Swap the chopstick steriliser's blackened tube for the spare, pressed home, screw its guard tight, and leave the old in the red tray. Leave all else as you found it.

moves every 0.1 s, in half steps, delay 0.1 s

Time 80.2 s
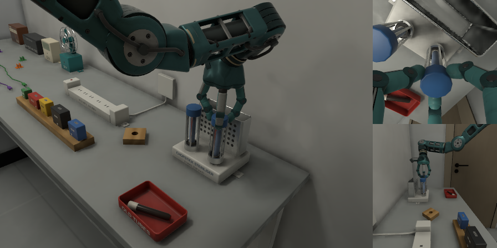C530 R524587405500600500579500439033t500477651i522513651m478513651e480530361

R503502497500588500500t500538474
R502502496500608500500
R502502496500614500500
R500502497500614500500
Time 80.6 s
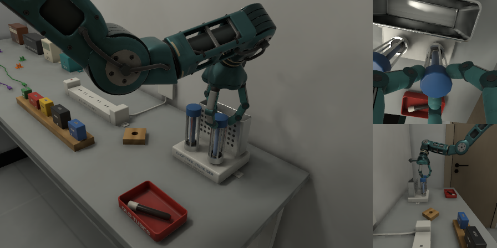C530 R524587405500600500537500407033t500477651i522513651m478513651e473537356

R499502496500614500500
R499502496499614499500
R497502497500606497500
R497500497501568499500
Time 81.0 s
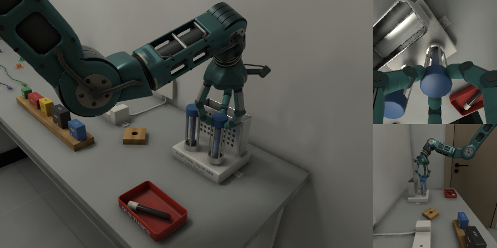C530 R524587405499600500456499410033t500477651i522513651m478513651e463544354

hold
hold
R497500497499500499500
hold
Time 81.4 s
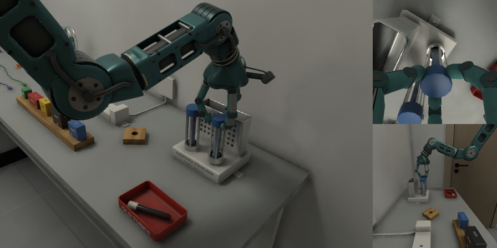C530 R524587405500600501431500427033t500477651i522513651m478513651e460546354

hold
R497498497t500530482i463479472m537479472
R497496497500496500500t500511496i485492494m515492494
R497496497500492500500t500499500i500500501m500500501
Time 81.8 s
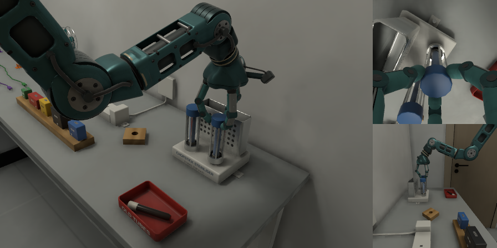C530 R524587405500600500431500427033t500477651i522513651m478513651e460546354

R497496497500482500500t500499500i501500500m499500500
R497498497499446501500t500499499i501501499m499501499
R499500499499408501500t500499499i501501499m499501499
R500500500500390500500t500496500i505503500m495503500
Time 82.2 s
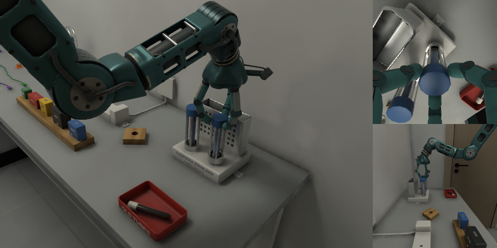C530 R524587404500600499455499411039t500473652i524514652m476514651e462545354

R500500500501388499500t500494500
R501498501501388501500t500493500m496502501
R503498500501388501500t500496500i502501500
R503498500500388500500
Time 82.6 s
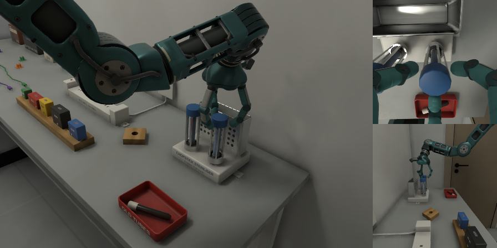C530 R524587405500600500536500407050t500466652i528516652m472516652e471539356

R501500501500396500500i501501500
R500498503501434501500m499500500
R499498501501476501500
hold
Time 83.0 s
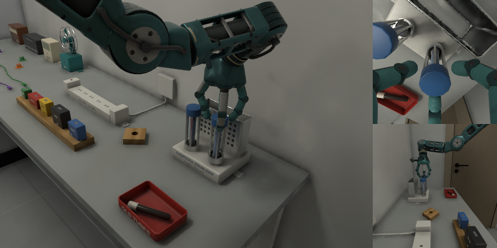C530 R524587405500600500583501444051t500466652i529517652m471517652e481529361

hold
R501500499t500502500i498499500m502499500
R501502499500504500500t500507500i493496500m507496500
R500502500500510500500t500511500i490494500m510494500
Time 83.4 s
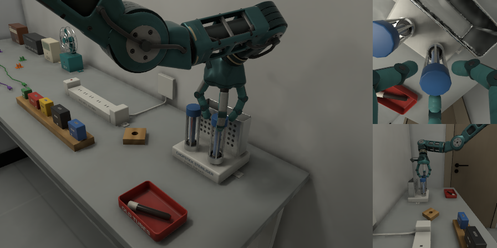C530 R524586405500600500583500444050t500467652i529517652m471517652e481529362

R500502500500520500500t500511500i490494500m510494500
R500500500499554499500t500502501i499500500m501500500
R501500499499590499500t500513493i481489489m520489489
R501502499500610500500t500529482i464479472m537479471
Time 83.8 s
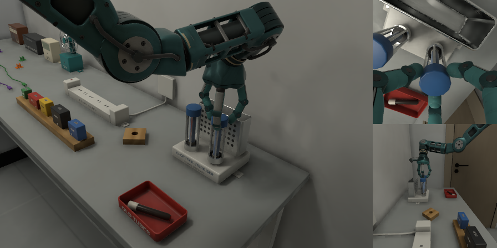C530 R524587405500600499563499422037t500474653i523513653m476514653e479532360

R500500500500612500500t500539473i454474457m546474456
R500498500501612499500t500537475i456475460m545474459
R499498499501612499500
R499496499501612499500m544475460
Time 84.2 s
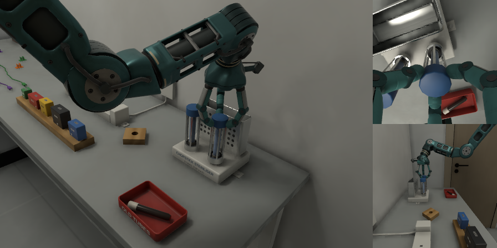C530 R524587405500600500485500401033t500476651i522512651m479512651e467542354

R500496500500604500500
R500496500501566499500
R500496500501526499500
hold
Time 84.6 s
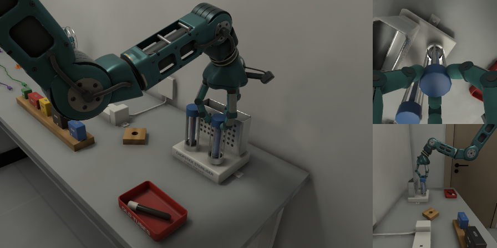C530 R524587405500600500432500427033t500476651i522512651m479512651e460546354

hold
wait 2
R499494499
R499492499
hold
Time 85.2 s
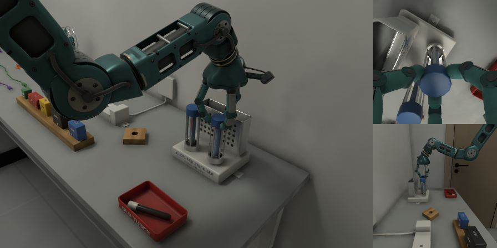C530 R524587405500600500431500428033t500476651i522512651m479512651e460546354

hold
R499492499500498500500t500520490i474485484m526485484
R499492499500496500500t500501500i499500500m501500500
R499492499501492499500t500499500i501500500m499500500
R499494499501482499500t500499500i501501500m499501500
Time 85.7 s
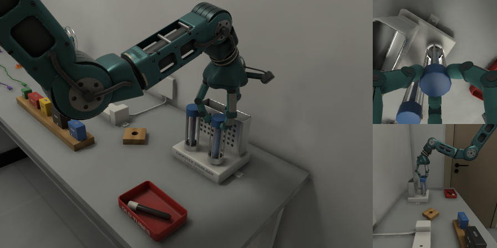C530 R524587405499600500432499427034t500475651i522513651m478513652e460546354

R497498497500446500500t500498499i501500499m499500499
R497502497499408501500t500498499i501501499m499501499
R499502499499392501500t500494500i505503500m495503500
R503502500500388500500t500493501m495503501
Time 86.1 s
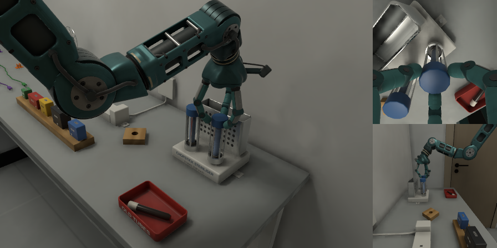C530 R523586404500600500464500407040t500472651i524514651m476514651e463544354

R503500500500386500500i504502501
R500500500501388501500t500498501
R500498500501388501500
R500500500500396500500m499501500
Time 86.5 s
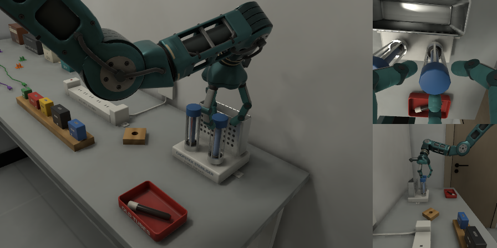C530 R524586404500600500545500411051t500465652i529517652m472516652e474537357

R501498501500434500500
R501498501501476501500
R500500500
hold
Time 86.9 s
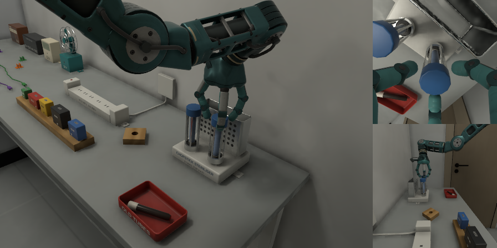C530 R524586405500600500583500444051t500466652i529517652m471517652e481529362

R499500499
hold
Rt500505500i496497500m504497500
R500502500499502499500t500510500i491495500m509495500
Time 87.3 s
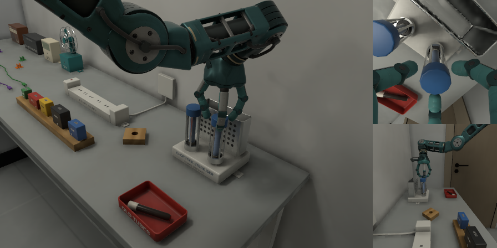C530 R524586404500600501583501444051t500466652i529517652m471517652e481529361

R500500500499506499500t500511500i490494500m510494500
R500500500500510500500t500511500i491495500m510494500
R500500500500534500500t500509496i486492493m513493494
R500500500500574500500t500521488i471483481m528484481
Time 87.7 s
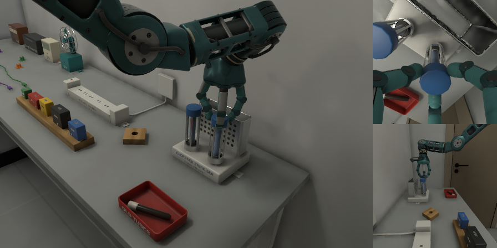C530 R524586405500600500580500440037t500474653i524514653m477513653e481530361

R500502500500604500500t500532479i460477467m539478467
R500500500500612500500t500529483i463479472m536479472
R499498499501612499500t500532480i461477467m539478468
R499498499501612499500t500535477i457475462m542476463
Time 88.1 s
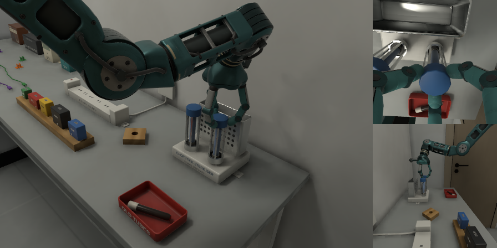C530 R524587405500600499526499403033t500475651i522513652m479512652e472539356

R499498499500612500500t500537475i456475459m543475460
R499496499500612500500
R499496499501588499500
R500496500500544497500
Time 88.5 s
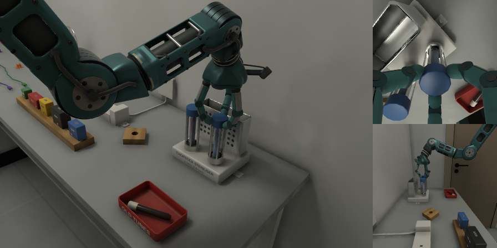C530 R524587405499600500446500416033t500476651i522512651m479512651e461545354

Rt500534477i458476463m541476463
R500496500500500500500t500530482i463478471m536479471
Rt500526486i467480476m532481477
hold
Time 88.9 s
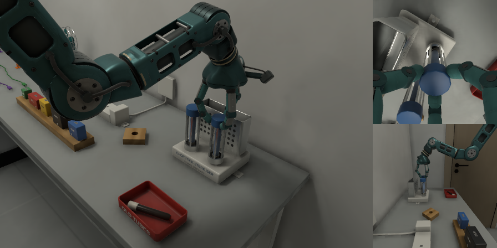C530 R524587405500600500431500428033t500476651i522512651m479512651e460546354

Rt500514494i481489490m518489490
R499496499500496500500t500501500i499500500m501500500
R499496499500494500500t500499500i501500500m499500500
R500498500500490500500t500499500
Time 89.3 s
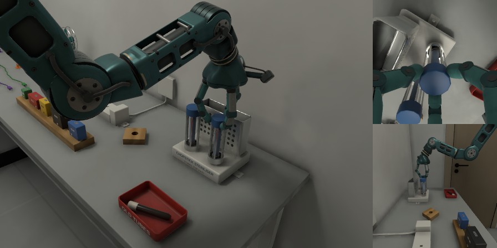C530 R524587405500600500432500426036t500474652i523513652m478513652e460546354

R499498499500466500500t500499499i501500499m499500499
R499500499500426500500t500498499i501501499m499501499
R499502499500398500500t500494500i505503500m494503500
R501502499500388500500t500492501
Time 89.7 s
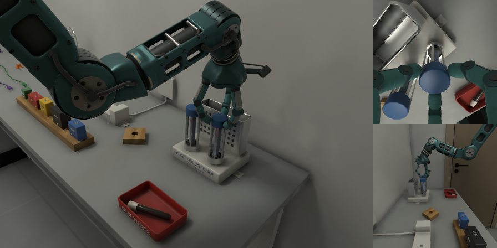C530 R523586405500600500464500407040t500471651i525514652m476514651e462545354

R503500500500386500500t500495501
R503500500500388500500m498501501
R501500501500388500500m499501501
R501498501500388500500
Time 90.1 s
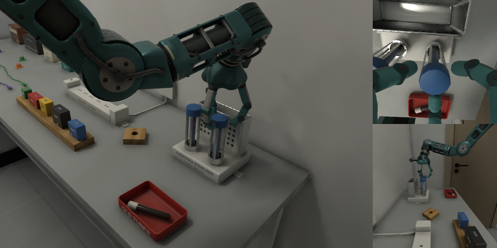C530 R524587404501600500545499411051t500465652i529517652m471517652e473538356

R499498501500412503500
R499498501500458503500
hold
R500500497500500500500
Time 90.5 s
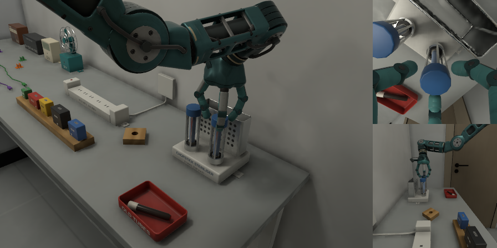C530 R524586405500600500583500444052t500465652i529517652m471517653e481529362

hold
hold
hold
hold
R501504501
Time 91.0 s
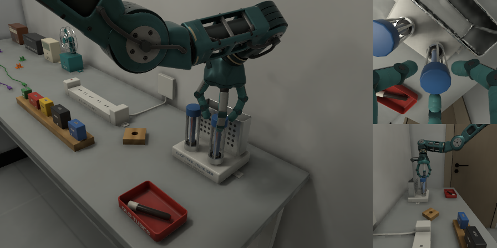C530 R524586404500600500583500444052t500465652i529517652m471517653e481529362

hold
hold
R500500500m501499500
R500502500500504500500t500505501i495497501m506496500
R500502500500510500500t500511501i490494501m511494500
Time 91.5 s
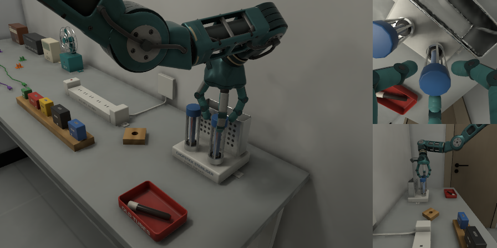C530 R524587405500600500583500444052t500465652i529517652m471517653e481529362

R500500500500520500500t500511500i490494500m511494500
R500498500499554499500t500511500i495497500m505497500
R500500500499590499500t500508497i489494495m511494495
R499500499501608499500t500524487i469482480m531482479
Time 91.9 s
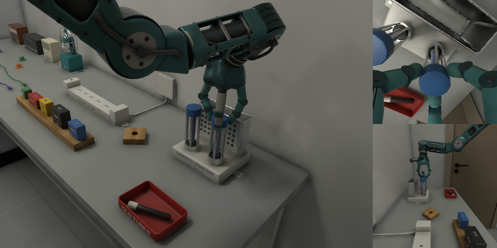C530 R524587405500600499569500428037t500474653i523513654m477513654e479532360

R500500497501612499500t500537475i455474460m545474459
R500500500500612500500t500541471i452473453m548473453
R499498499500612500500t500540472i453473455m547473455
R499496499501612499500t500539473
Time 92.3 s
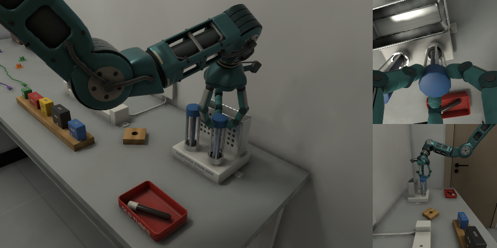C530 R524588405499600499495499400033t500476652i521512652m478513652e467542354

R499496499501604499500
R500496500500566497500
hold
R500496500500504500500
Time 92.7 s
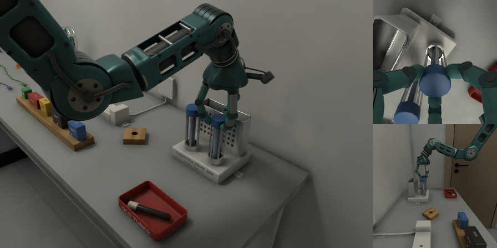C530 R524588405500600500433500426033t500476652i521512652m478513652e460546354

hold
hold
hold
hold
R497494500
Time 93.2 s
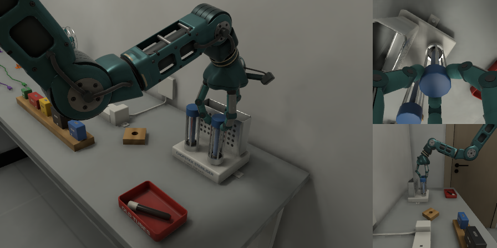C530 R524588405500600500431500427033t500476652i521512652m478513652e460546354

R497492500
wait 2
Rt500526486i467482478m534481477
R497492500500496500500t500505498i493496498m507496498
R497492500500490500500t500499500i501500500m499500500
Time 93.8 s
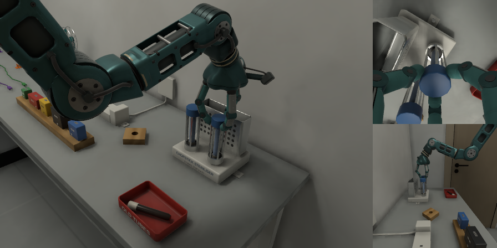C530 R524588405500600500431500427033t500476652i521512652m478513652e460546354

R499492499501480499500t500499500
R497496497500446500500t500499499i501500499m499501499
R497500497499410501500t500498499i501500499m499501499
R499502499500392500500t500493500i506504500m493504500
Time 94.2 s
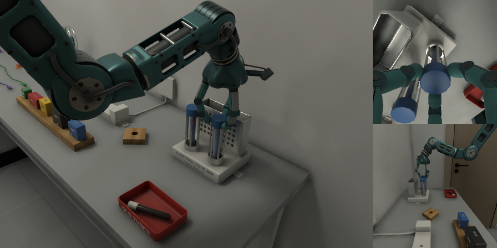C530 R524586405500600500448500415038t500473652i524514653m477514653e462545354

R501502499500388500500t500492500i507504499m494504500
R503502500500388500500t500494501i505503500
R501500501501388501500t500498501i502501500
R501500501501388501500t500501500
